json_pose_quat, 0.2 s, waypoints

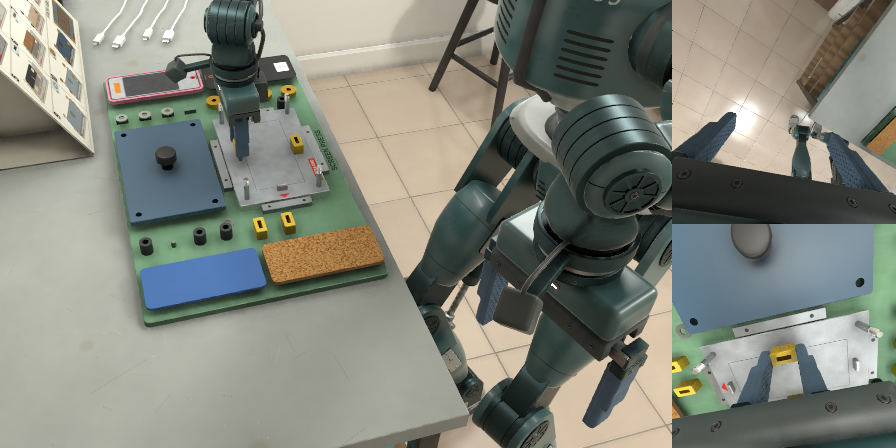R 391 -321 55, 0 0 -100, -31 -95 0, 29. L 489 343 319, 0 0 -100, 0 -100 0, 110. Base. Camera 864 553 842, -44 -57 -70, -81 58 3
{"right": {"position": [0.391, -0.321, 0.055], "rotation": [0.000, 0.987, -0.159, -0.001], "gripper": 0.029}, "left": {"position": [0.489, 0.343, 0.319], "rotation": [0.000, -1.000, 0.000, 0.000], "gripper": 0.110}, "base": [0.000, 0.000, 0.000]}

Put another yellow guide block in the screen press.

{"right": {"position": [0.391, -0.321, 0.044], "rotation": [0.002, 0.987, -0.159, -0.002], "gripper": 0.000}}
